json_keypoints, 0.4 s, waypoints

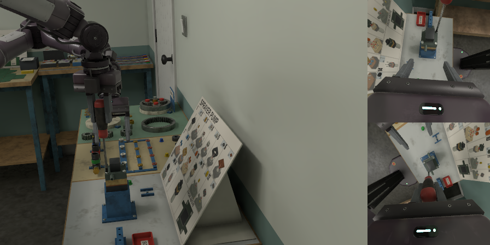R 438 31 296, 1 0 -100, 95 -31 0, 29. L 453 159 187, 3 -57 -82, -100 -6 1, 78. Base. Camera 539 -1042 646, 10 94 -33, 99 -11 -3
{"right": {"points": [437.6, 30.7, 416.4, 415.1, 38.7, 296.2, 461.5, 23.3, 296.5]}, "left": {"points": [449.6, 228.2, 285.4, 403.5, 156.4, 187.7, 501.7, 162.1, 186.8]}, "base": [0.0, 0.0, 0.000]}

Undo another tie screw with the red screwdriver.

{"right": {"points": [438.5, 30.2, 415.2, 430.4, 25.6, 295.2, 447.8, 35.6, 295.3]}, "left": {"points": [450.2, 228.5, 285.5, 404.1, 156.6, 187.9, 502.3, 162.3, 186.9]}, "base": [0.0, 0.1, 0.000]}
